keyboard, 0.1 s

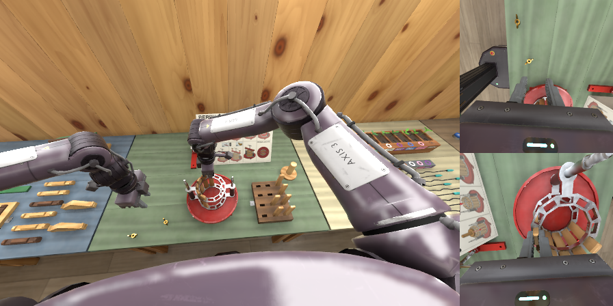R -90 618 362, 0 100 0, 8 0 -100, 9. L -313 555 215, 0 100 1, -7 -1 100, 34. Base. Camera 775, 0 79 62, 100 0 0

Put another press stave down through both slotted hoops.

R> z12
